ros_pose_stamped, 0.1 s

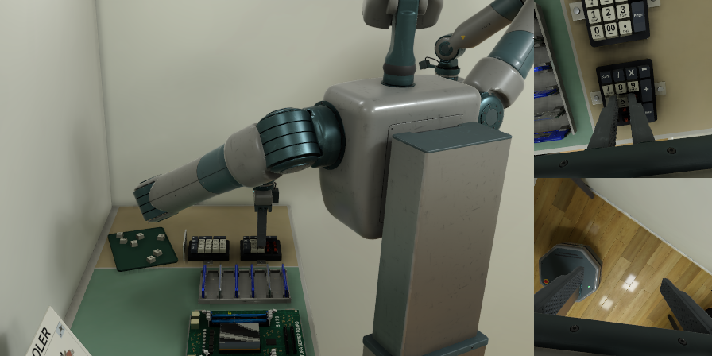R 393 -457 322, 0 0 -100, 0 -100 0, 128. L 491 74 47, 0 0 -100, 91 -42 0, 18. Base. Camera -914 805 889, 82 -43 -38, -46 -89 2
right_pose: {position: {x: 0.3935, y: -0.4567, z: 0.3220}, orientation: {x: -1.000, y: 0.000, z: 0.001, w: 0.001}}
right_gripper: {position: 0.1280}
left_pose: {position: {x: 0.4911, y: 0.0741, z: 0.0473}, orientation: {x: -0.843, y: -0.539, z: -0.001, w: 0.001}}
left_gripper: {position: 0.0176}
base: {forward: 0.0000, left: 0.0000, turn_left: 0.000}

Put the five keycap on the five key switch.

right_pose: {position: {x: 0.3934, y: -0.4565, z: 0.3221}, orientation: {x: -1.000, y: 0.000, z: 0.001, w: 0.001}}
left_pose: {position: {x: 0.4911, y: 0.0753, z: 0.0474}, orientation: {x: -0.843, y: -0.539, z: 0.002, w: -0.001}}
left_gripper: {position: 0.0326}
base: {forward: -0.0001, left: 0.0000, turn_left: 0.000}
